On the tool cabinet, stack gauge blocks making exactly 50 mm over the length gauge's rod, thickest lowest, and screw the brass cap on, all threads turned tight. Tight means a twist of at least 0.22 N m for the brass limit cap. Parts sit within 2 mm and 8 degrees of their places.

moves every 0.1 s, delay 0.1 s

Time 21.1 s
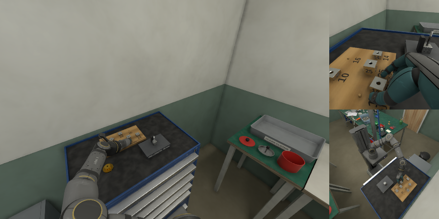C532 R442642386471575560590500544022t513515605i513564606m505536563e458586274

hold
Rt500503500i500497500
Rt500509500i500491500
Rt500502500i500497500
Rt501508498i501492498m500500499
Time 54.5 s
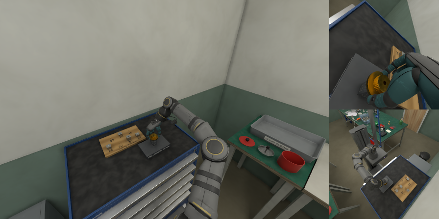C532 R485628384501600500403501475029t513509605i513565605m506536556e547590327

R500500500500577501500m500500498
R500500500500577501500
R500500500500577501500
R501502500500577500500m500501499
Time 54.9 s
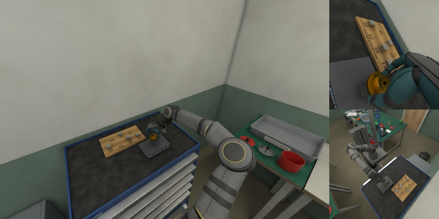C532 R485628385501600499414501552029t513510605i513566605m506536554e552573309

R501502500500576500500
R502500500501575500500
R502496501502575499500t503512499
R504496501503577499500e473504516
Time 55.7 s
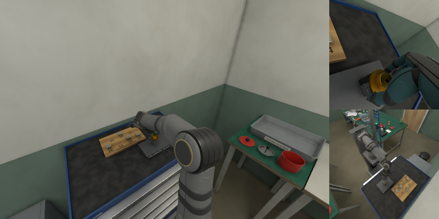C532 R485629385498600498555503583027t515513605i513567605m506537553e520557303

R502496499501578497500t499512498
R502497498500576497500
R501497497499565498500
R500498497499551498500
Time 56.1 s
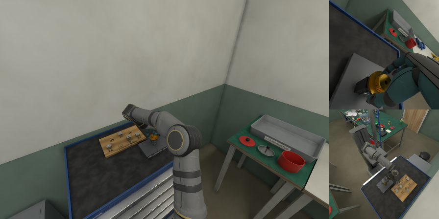C532 R486628385498600501599502514029t514510605i513566606m506537553e515571322

R500497497500532498500
hold
hold
hold
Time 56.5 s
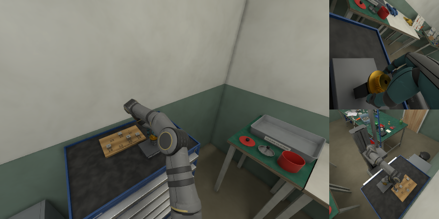C532 R486628384500600501595500470028t515510605i513566606m506537553e509579328

hold
hold
R500498499500497500500t499508499i500492499
R500498499500494501500t500501500i500499500
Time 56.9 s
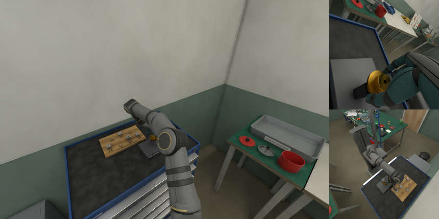C532 R486628384501600501595499468029t515510605i513566606m506537553e508579328

R500498499500486501500t500499500i500501500
R500498499500476501500t500498500i500501500
R500499500500459500500t500498500i500502500e516472478
R501499501500443500500t500497500i500502500
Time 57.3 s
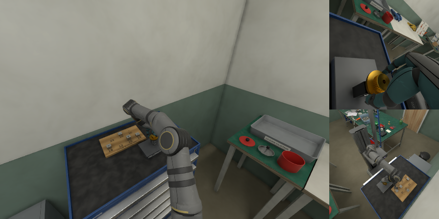C532 R486628384500600501599500483032t515508605i513568606m506537553e510577327

R500499501500432500500t499495500i500507500m500499503
R500499500500426500500t498496500m500499506
R500499499500424499500t498498500i500504500m500499506
R499499499500424499500m500500505e531468446
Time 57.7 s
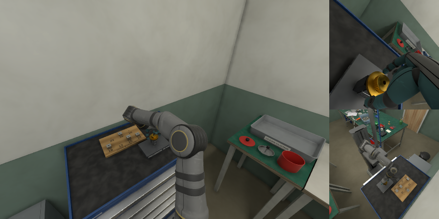C532 R486627385499600500586501551039t514504605i513575606m506536557e518566317

R499500499500424499500m500500504
R499501499500424500500
R499501499500424500500
R499498500501424501500e573528501
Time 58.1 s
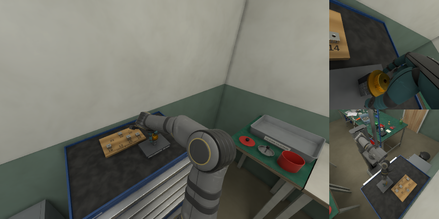C532 R486628385500600499521501598039t513504605i513575606m506536562e528558302

R500496501501424502500
R501494503501424503500
R502495503501424503500
R501497502501424502500
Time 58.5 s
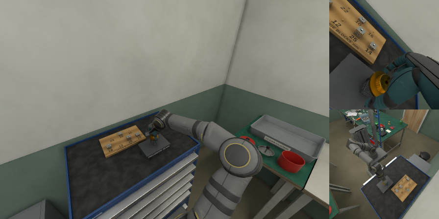C532 R485627384502600499444502583039t513504605i513575606m506536562e550569305

R501500501500423502500e508567548
R500502500499423502500e483546547
R500502499499422501500e463527546
R499501499499425501500t500501500i500499500e449515544
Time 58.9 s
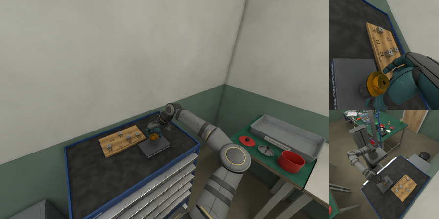C532 R486627385501600500401501516039t513504605i513575606m506536562e558590319

R498500499499436501500t500507500i500493500e447507536
R498499499499451501500t500511500i500490500e453501526
R499499499499469501500t500502500i500498500
Rt500506500i500495500m500500498
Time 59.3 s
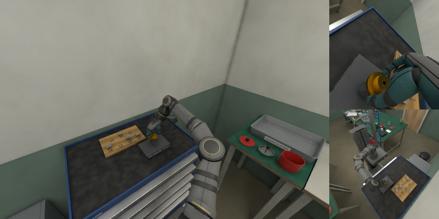C532 R485627384500600500412500452030t514509605i513568606m506536562e543594330

Rt500512499i501490499m500500497
R499500500499499499500t499513499
R499500500500509499500t499516498i501487498m500500497
R499500500500521499500m500500497
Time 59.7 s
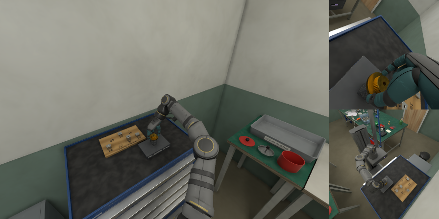C532 R485627384500600500417499444029t515510605i513566606m506536559e539594332

R499499500500540500500t499516498
R499499501500557500500m500500497
R499499501500569500500
R499499501500574501500e524447442
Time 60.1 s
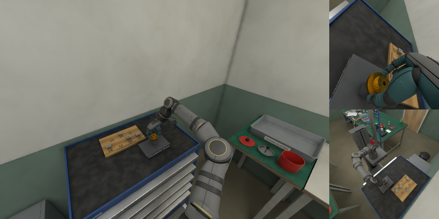C532 R485627384501600500401501483028t514510605i514566606m506536556e547590327

R500500501500576501500m500501498
R500501501500577501500
R501502501500577501500
R502504501500577501500t501509499i500491499
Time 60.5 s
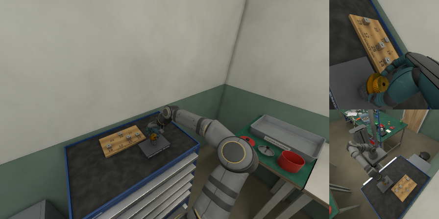C532 R485626385501600499420501560026t513512605i513566606m506537554e551572309

R503505502501575500500t502505499i500494499m500500501
R503503501501573500500
R503498502502573500500i500490499m500500502
R504494501503575500500t500506500i500489499e474502515
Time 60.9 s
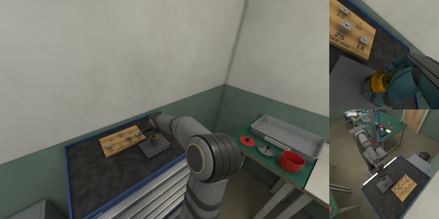C532 R485628384500600497486503599027t515513604i514569605m506537554e526554295

R504495502503577499500t500506500e490513538
R504495501503578498500t499507499i500485498e495524555
R503496501503579497500t497508499i500484498m500500499e493535565
R503497499501579497500t497511498i500484497m500500498e488544568
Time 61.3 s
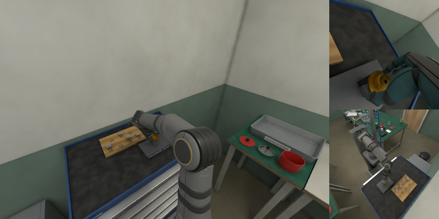C532 R486628385497600499562503579028t517512605i514568605m506537555e520556302

R502498498500579497500t497513498i500485498
R502498497499577498500
R501499496499567497500
R501499495499552498500
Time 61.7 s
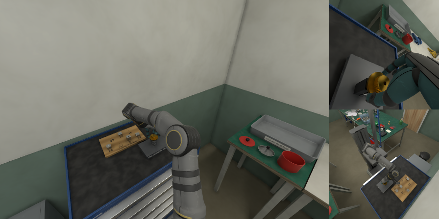C532 R486627385498600501600502507028t515511605i513566605m506537554e515570321

R500498496499534498500
R500498496
hold
hold
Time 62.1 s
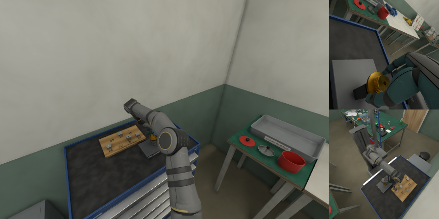C532 R486628385500600501595500470028t516510605i513566605m506537554e509578327

hold
hold
R500499499500500500500
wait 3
R500499499500500500500t496515498m500501499
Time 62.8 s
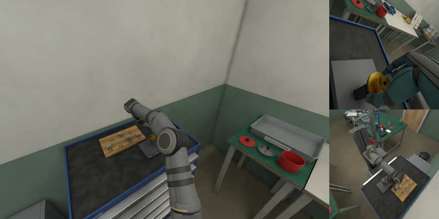C532 R486628385500600501595500468028t516510605i513566605m506537553e508579328

hold
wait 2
R500499497499497500500t498512499i501490499
R499498496498493500500t499505500i500496500
R499498496498485500500t500499500i500501500
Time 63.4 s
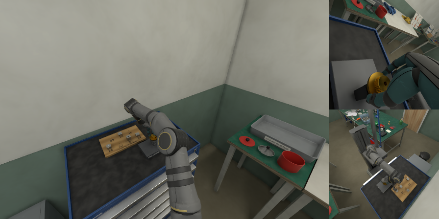C532 R486628385501600502595500469029t515510605i513566606m506538553e508579328

R499498497498475500500i500501500
R499498498499458500500t498499500i500502500
R500499499500443500500t499499500i500502500
R500499500500432500500t499496500i500505500m500500501
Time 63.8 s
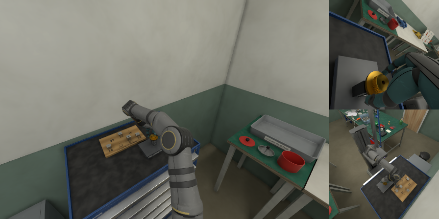C532 R486627385500600500600500497033t515508605i513568606m506538553e511575326

R500499499500426500500t499495500i500506500m500499504
R499499499500424500500t498497500m500500505e534463448
R499500499500424500500m500500505
R498500499500424500500m500500505
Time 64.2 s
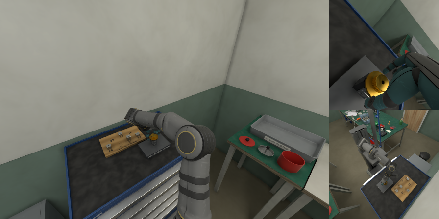C532 R486627385499600500573500568039t514504605i513574606m506538557e522563313

R498501498500424500500
R498501499500424500500m500499503e558510482
R499499500501424501500
R500497501501424501500
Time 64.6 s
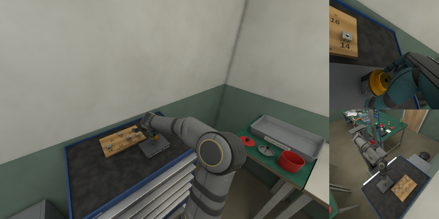C532 R485628384501600498501502600039t513504605i513574606m506537561e534558301

R501495502502424502500
R501496502501424502500m500500501
R501498502500424502500
R500501501499423502500e506565547
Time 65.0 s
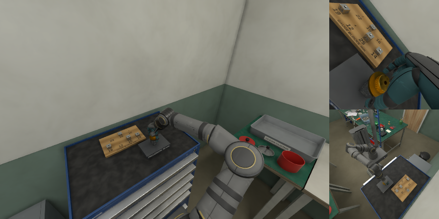C532 R485627384502600500428501570039t513504605i513574606m506537562e556576308

R500502500499423502500e482541545
R499502499499423502500e463524545
R499501499499425502500t500501500i500499500e449512543
R498500499499436502500t500507500i500493500
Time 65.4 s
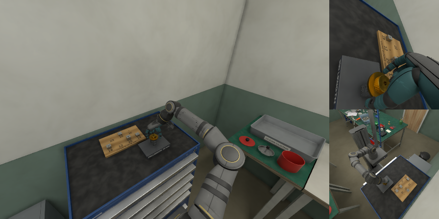C532 R485627384501600500400501496039t513504605i513574606m506537563e555592322

R499500499499450501500t500510500i500490500e453501526
R499499499499469500500t500502500i500499500
Rt500502500i500499500m500500499
R499499499t500507499i501496499m500500497
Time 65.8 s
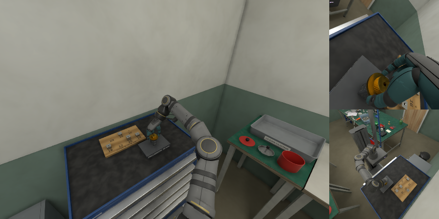C532 R485627384500600500415500447032t514508605i513569606m506537563e541594331

R499500499500500499500t500512499i501489499
R499500500500509500500m500500497
R499500500500521500500t500517498i501487498m500500497
R499499500500539500500
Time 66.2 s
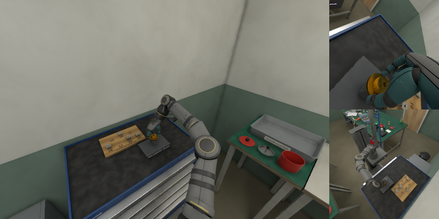C532 R485627384500600500415500448030t514509605i513565605m506537559e540593332

R499499500500556500500m500500497
R499499500500569500500
R500499500500575501500m500500497
R500500501500577501500
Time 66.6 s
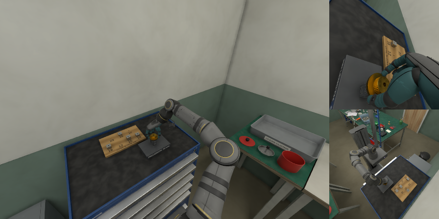C532 R485627384501600500400501503029t513510605i513565605m506537556e551587322

R500501501500577501500
R501502501500577501500t503514498m500501498
R502505500500577501500t503507499i500492499m500501499
R503507500500575500500t501507499i500492499
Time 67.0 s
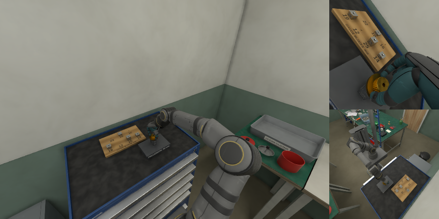C532 R484626384501600499434501575021t512516604i514562605m506537553e547566305

R503506500500573500500t501505500i500493500
R504505500500573500500t501503500i501494500m500500501
R504505500500575499500t501502500e473503516
R504505500501578499500t500499500i500494500m500499502e490514540
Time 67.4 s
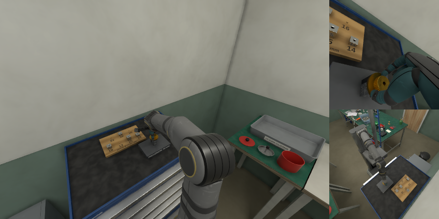C532 R485626385499600499505501600020t513519604i513565605m506538554e522553293

R504505500501579498500i499494500m500499502e497525559
R503505500500579498500t499497501i499495500m500499503e495536570
R502505499499579498500i500496500m500500503e490546572
R501506498498578499500m500500503e480550566
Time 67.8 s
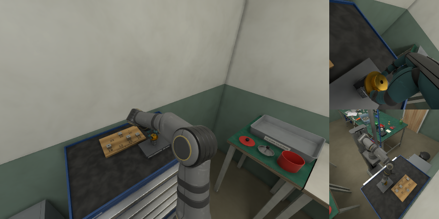C532 R486626385498600501577501564020t513517604i513564605m506537556e519558306

R501506497498577499500t500499500i500499500
R500506497498567499500m500500502
R500506497498553499500
R499506498498534499500m500500502
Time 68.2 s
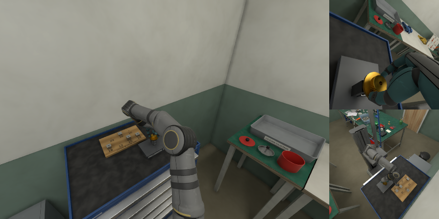C532 R486626384499600502600501491021t514515605i513561605m506537559e513572324

Rt499500500
hold
R499505499499503500500
hold
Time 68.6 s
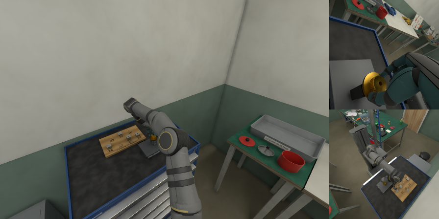C532 R486626384500600501595500470022t514514605i513560605m506537561e509578328

hold
R500500501500500500500
hold
hold
R500500500
R500500500500500500500
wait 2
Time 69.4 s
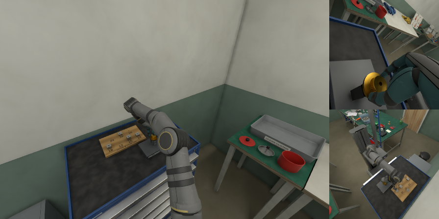C532 R486626384500600502595501468022t513514605i513561605m506537561e509578328

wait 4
Rt500501500i500502501
hold
Ri500503500
R500504499499497500500t500497500i500506500m500500501
R500506499498493500500t500492500i500511500
R499506499498484500500t500490500i500513500m500500501
R499506500499473500500t499489500
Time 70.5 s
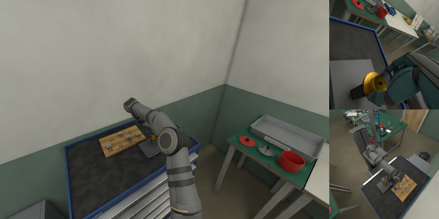C532 R486626384500600501596500471025t514513604i513566605m506537562e509578328

R498506501499456500500t498488500
R498506501500441499500t497487500
R497506501500430499500t496485499
R496506501500425499500t496484499
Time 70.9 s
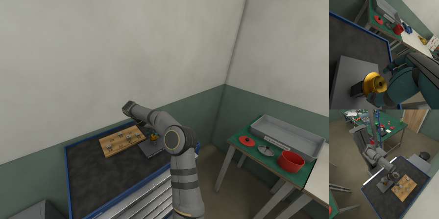C532 R486626385499600501600501508031t515512604i513575605m506537562e514571323

R495507500499423498500t496483499e533467451
R495507499500422498500t497483499e533473451
R497505499501422498500t499492499
R499502499500422499500t501504500
